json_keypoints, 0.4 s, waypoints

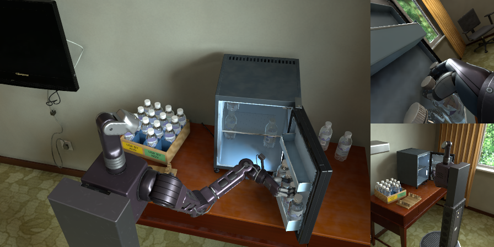R 421 -548 229, 38 -91 -15, -92 -38 0, 28, tips 13 17 105, 20 57 106, 5 59 105, -8 34 55, -18 32 50. Base. Camera -616 -550 1425, 69 30 -66, 38 -93 -3
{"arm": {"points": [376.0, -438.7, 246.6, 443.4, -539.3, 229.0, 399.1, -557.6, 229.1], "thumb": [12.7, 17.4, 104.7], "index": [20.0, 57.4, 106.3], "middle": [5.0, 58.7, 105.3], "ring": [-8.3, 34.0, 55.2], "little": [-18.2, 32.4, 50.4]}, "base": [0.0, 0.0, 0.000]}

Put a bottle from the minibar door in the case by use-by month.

{"arm": {"points": [376.2, -438.8, 246.6, 442.5, -539.9, 228.9, 400.3, -557.3, 229.0], "thumb": [12.7, 16.2, 104.6], "index": [19.9, 56.4, 105.0], "middle": [5.0, 52.2, 105.3], "little": [-18.1, 32.3, 50.4]}}
